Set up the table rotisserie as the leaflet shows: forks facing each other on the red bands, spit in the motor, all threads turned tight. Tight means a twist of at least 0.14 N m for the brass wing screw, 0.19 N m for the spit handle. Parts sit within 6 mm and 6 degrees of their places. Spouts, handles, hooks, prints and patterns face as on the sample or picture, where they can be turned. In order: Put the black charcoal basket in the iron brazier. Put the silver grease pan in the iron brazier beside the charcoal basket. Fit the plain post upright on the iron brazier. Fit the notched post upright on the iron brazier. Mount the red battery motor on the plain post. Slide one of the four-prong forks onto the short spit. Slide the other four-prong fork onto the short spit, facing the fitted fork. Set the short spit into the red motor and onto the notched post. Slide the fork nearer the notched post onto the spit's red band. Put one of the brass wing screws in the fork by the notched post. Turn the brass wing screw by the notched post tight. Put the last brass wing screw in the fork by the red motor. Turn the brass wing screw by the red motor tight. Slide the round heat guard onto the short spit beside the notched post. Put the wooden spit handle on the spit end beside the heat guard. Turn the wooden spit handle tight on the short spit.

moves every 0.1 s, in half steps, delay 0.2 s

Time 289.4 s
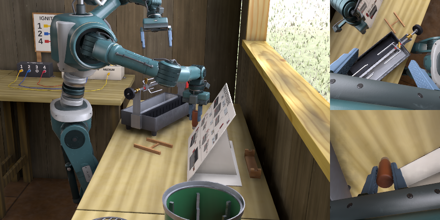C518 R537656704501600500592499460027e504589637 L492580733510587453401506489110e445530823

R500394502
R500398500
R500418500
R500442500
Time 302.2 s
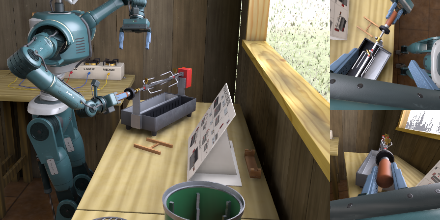C518 R459623680554500584575455452027e386573599 L466580721494587452403506523110e452530821

hold
hold
hold
hold
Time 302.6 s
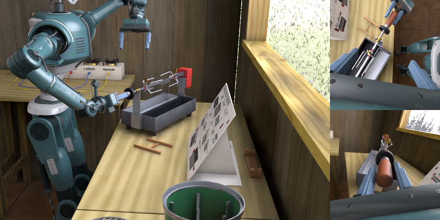C518 R459623680553500585576455452039e386573598 L466580721494587452403506523110e452530821

R500500500475500463500
R500500500452500425500
R500500500444500409500
R500500500444500409500
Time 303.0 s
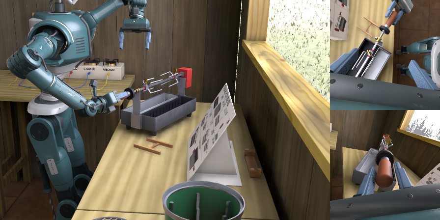C518 R459623680553501585566437459039e386573598 L466580721494587452403506523110e452530821

R500500500442498409500
R500500500442498407500
R500500500442500407500
R500500500442500409500
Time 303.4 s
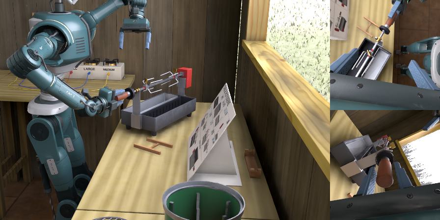C518 R459623680553500585509401494039e386573598 L466580721494587452403506523110e452530821

R500500500442500409500
R500500500442498409500
R500500500442498407500
R500500498442498407500
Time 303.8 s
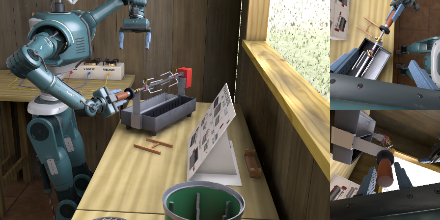C518 R459623680553500585447423534039e386573598 L466580721494587452403506523110e452530821

R500500500442500409500
R500500500442500409500
R500500500442500409500
R500500500442498407500
